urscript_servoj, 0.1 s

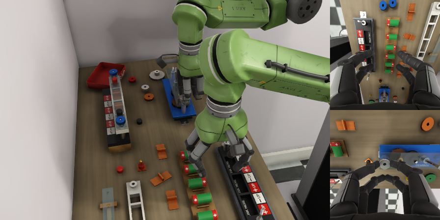R joints -11 -24 46 80 135 128 -126, 408 -134 90, 0 0 -100, 2 -100 0, 18, tips 18 -17 146, 18 17 146, -18 6 143, -18 -6 143. L joints -5 -27 58 78 126 141 -49, 421 165 150, -1 0 -100, 100 1 -1, 56, tips 18 36 147, 18 -36 147, -18 -36 147, -18 36 147. Torso joints 825. Base. Camera 587 585 683, -11 -74 -66, -98 17 -3
servoj([-0.1921, -0.4186, 0.7942, 1.4039, 2.3506, 2.2270, -2.1942]) # right
rq_move(219) # right
set_thumb([0.018, -0.017, 0.146]) # right
set_index([0.018, 0.017, 0.146]) # right
set_middle([-0.018, 0.006, 0.143]) # right
set_ring([-0.018, -0.006, 0.143]) # right
servoj([-0.0913, -0.4710, 1.0186, 1.3565, 2.1921, 2.4574, -0.8540]) # left
rq_move(143) # left
set_thumb([0.018, 0.036, 0.147]) # left
set_index([0.018, -0.036, 0.147]) # left
set_middle([-0.018, -0.036, 0.147]) # left
set_ring([-0.018, 0.036, 0.147]) # left
set_torso([0.825])
set_base([0.000, 0.000, 0.0000])

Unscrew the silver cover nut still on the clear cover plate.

servoj([-0.1685, -0.4510, 0.8643, 1.3479, 2.3666, 2.2004, -2.6898]) # right
rq_move(249) # right
set_thumb([0.018, -0.006, 0.142]) # right
set_index([0.018, -0.001, 0.139]) # right
set_middle([-0.018, -0.001, 0.140]) # right
set_ring([-0.018, 0.001, 0.140]) # right
servoj([-0.0913, -0.4716, 1.0185, 1.3573, 2.1923, 2.4570, -0.8537]) # left
rq_move(141) # left
